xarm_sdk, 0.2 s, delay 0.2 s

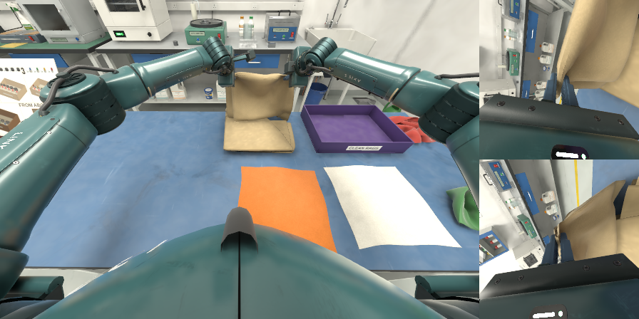R 759 -184 220, 82 14 -56, -56 -1 -83, 7. L 755 27 224, 82 -16 -55, -55 0 -83, 11. Base. Head 0 49. Camera 108 0 471, 66 0 -75, 0 -100 0
right.set_servo_cartesian([758.9, -183.9, 219.8, -123.8, 4.1, -83.1])
right.set_gripper_position(56)
left.set_servo_cartesian([755.2, 26.7, 223.6, -123.3, -5.2, -97.9])
left.set_gripper_position(81)
base.move(0.0, 0.0, 0.0)
head.move(-0.1, 48.8)

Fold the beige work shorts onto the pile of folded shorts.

right.set_servo_cartesian([734.1, -183.6, 191.7, -125.2, 4.2, -83.2])
right.set_gripper_position(37)
left.set_servo_cartesian([730.3, 26.4, 195.2, -124.5, -5.4, -97.8])
left.set_gripper_position(50)
base.move(-0.1, 0.2, 0.0)
head.move(-0.2, 48.8)
